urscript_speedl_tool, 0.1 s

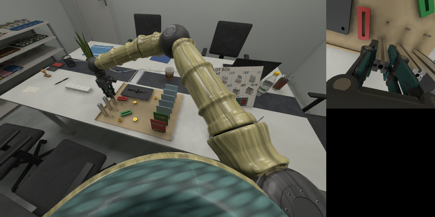R -381 596 616, 1 100 0, -28 0 -96, 21. Base. Head -15 51. Camera 709, 0 78 63, 100 0 0

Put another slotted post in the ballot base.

speedl(in_tool([0.000, -0.002, -0.031, 0.00, 0.00, 0.00]), a=5)
rq_move(254)
set_base([0.000, 0.000, 0.00])
set_head([0.00, 0.00])
